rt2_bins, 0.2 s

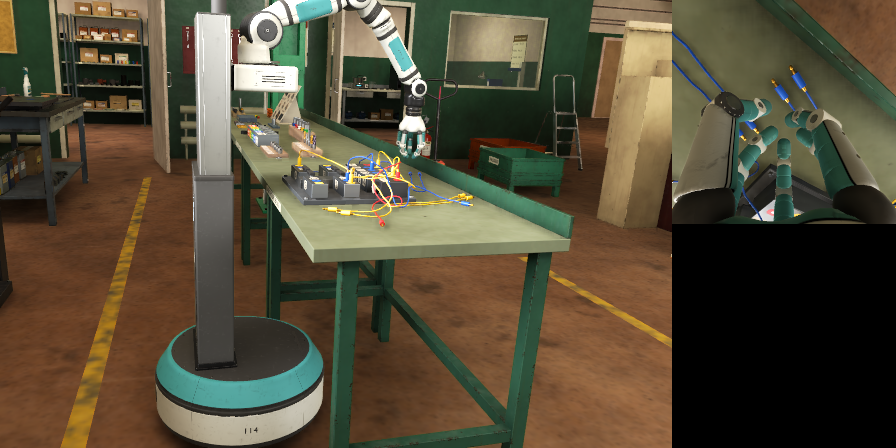R 660 128 949, 2 7 -100, -33 -94 -8, 41, tips 0 -37 147, 15 -5 147, 14 19 146, -14 19 146, -15 -5 147. Base. Camera -199 -1914 1259, 26 93 -26, 96 -26 4

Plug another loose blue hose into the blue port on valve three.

0 131 130 115 128 128 126 189 128 128 128 128 128 128 128 128 128 128 128 128 128 128 128 128 128 128
